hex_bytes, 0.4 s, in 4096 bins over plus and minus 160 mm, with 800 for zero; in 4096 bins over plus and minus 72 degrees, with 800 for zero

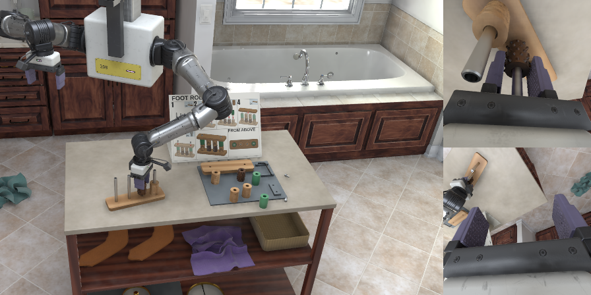R -525 772 1525, 0 100 0, -98 0 21, 94. L -210 1200 1564, 0 100 0, -29 0 -96, 34. Base. Camera 1281, 5 54 84, 100 -9 0

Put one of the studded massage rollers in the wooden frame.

8008008008008008000007FD8067FF8008008007A1800800800
